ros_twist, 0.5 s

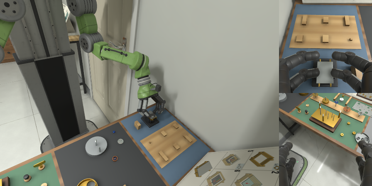R 254 -446 139, 62 28 -74, 46 -89 5, 126, tips 18 -74 147, 18 74 147, -18 74 147, -18 -74 147. L 516 242 53, 64 -6 -77, -10 -100 0, 20, tips 18 18 131, 18 -18 131, -18 -18 130, -18 18 130. Base. Camera 769 -153 527, -54 58 -61, 66 74 12

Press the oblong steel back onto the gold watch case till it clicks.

right_twist: {linear: {x: 0.002, y: 0.001, z: 0.000}, angular: {x: 0.00, y: 0.00, z: 0.00}}
right_gripper: {position: 0.126}
right_thumb: {thumb_x: 0.000, thumb_y: 0.000, thumb_z: 0.000}
right_index: {index_x: 0.000, index_y: 0.000, index_z: 0.000}
right_middle: {middle_x: 0.000, middle_y: 0.000, middle_z: 0.000}
right_ring: {ring_x: 0.000, ring_y: 0.000, ring_z: 0.000}
left_twist: {linear: {x: 0.001, y: 0.001, z: 0.022}, angular: {x: 0.00, y: 0.00, z: 0.00}}
left_gripper: {position: 0.020}
left_thumb: {thumb_x: 0.000, thumb_y: 0.000, thumb_z: 0.000}
left_index: {index_x: 0.000, index_y: 0.000, index_z: 0.000}
left_middle: {middle_x: 0.000, middle_y: 0.002, middle_z: -0.003}
left_ring: {ring_x: 0.000, ring_y: 0.000, ring_z: -0.002}
cmd_vel: {linear: {x: 0.000, y: 0.000}, angular: {z: 0.000}}
